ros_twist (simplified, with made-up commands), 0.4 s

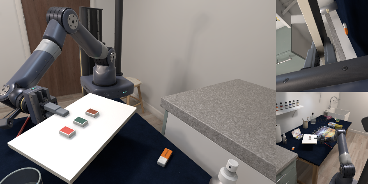R 579 -342 883, 86 51 -1, -5 7 -100, 12. Camera 998 -402 1137, -74 54 -40, 56 83 8

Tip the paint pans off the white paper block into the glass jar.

twist: {linear: {x: 0.002, y: -0.008, z: 0.018}, angular: {x: 0.28, y: 0.13, z: -0.02}}
gripper: {position: 0.000}
